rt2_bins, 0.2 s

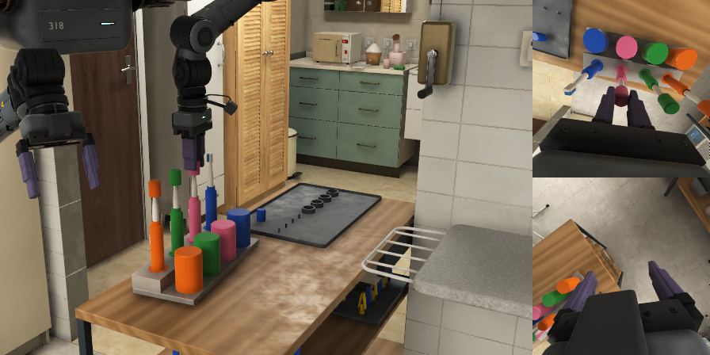R 507 -302 294, 44 -10 -89, -15 -99 3, 94. L 379 83 234, 0 0 -100, 38 -92 0, 25. Camera 1459 -793 619, -67 69 -29, 72 70 1

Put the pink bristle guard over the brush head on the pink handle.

0 128 128 128 128 128 128 0 128 128 128 128 128 128 151
